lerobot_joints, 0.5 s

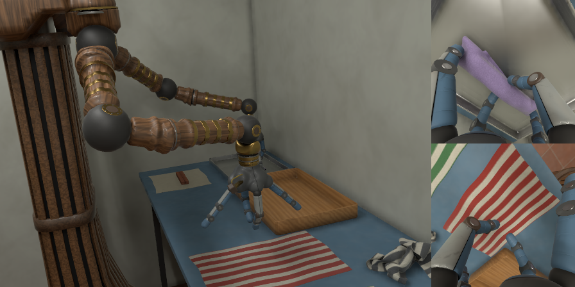R joints 95 69 -112 116 62 -81 -64, 462 -507 149, 0 0 -100, -1 100 0, 28, tips 0 -24 179, 146 0 158, 0 23 179, -146 0 157. L joints 46 55 -87 61 58 -76 20, 758 382 35, 0 0 -100, -100 -2 0, 34, tips 0 27 179, 116 0 177, 0 -26 179, -116 0 177. Torso joints 512. Base. Camera 98 -1669 725, 22 94 -26, 97 -25 -8
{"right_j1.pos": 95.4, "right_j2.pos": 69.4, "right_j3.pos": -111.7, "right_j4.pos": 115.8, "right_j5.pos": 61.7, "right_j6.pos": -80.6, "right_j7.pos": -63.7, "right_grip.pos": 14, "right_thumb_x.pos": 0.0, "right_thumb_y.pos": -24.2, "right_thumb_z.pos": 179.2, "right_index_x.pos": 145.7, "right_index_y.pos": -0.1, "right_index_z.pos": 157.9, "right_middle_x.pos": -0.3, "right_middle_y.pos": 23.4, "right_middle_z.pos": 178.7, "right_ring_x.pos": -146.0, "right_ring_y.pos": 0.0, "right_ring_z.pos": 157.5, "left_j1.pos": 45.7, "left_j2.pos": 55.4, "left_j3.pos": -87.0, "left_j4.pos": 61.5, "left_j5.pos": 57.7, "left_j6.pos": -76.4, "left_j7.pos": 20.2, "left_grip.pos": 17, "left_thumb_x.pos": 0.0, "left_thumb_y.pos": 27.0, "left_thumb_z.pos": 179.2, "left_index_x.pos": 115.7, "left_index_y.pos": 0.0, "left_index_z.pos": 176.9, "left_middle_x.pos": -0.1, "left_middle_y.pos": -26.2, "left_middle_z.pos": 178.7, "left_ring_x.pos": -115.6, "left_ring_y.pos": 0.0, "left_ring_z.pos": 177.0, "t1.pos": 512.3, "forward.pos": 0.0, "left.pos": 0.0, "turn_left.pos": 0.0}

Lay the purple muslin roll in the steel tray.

{"right_j1.pos": 95.4, "right_j2.pos": 69.4, "right_j3.pos": -111.8, "right_j4.pos": 115.7, "right_j5.pos": 61.6, "right_j6.pos": -80.5, "right_j7.pos": -63.7, "right_grip.pos": 14, "right_thumb_x.pos": 0.0, "right_thumb_y.pos": -24.7, "right_thumb_z.pos": 179.0, "right_index_x.pos": 146.0, "right_index_y.pos": -0.1, "right_index_z.pos": 157.6, "right_middle_x.pos": -0.3, "right_middle_y.pos": 23.3, "right_middle_z.pos": 178.7, "right_ring_x.pos": -146.1, "right_ring_y.pos": 0.0, "right_ring_z.pos": 157.4, "left_j1.pos": 41.4, "left_j2.pos": 56.4, "left_j3.pos": -85.8, "left_j4.pos": 54.6, "left_j5.pos": 59.5, "left_j6.pos": -74.0, "left_j7.pos": 17.7, "left_grip.pos": 10, "left_thumb_x.pos": 0.0, "left_thumb_y.pos": 16.2, "left_thumb_z.pos": 174.3, "left_index_x.pos": 116.5, "left_index_y.pos": 0.0, "left_index_z.pos": 176.5, "left_middle_x.pos": -0.1, "left_middle_y.pos": -11.5, "left_middle_z.pos": 171.9, "left_ring_x.pos": -115.6, "left_ring_y.pos": 0.0, "left_ring_z.pos": 176.9, "t1.pos": 513.1, "forward.pos": 0.0, "left.pos": 0.0, "turn_left.pos": 0.0}
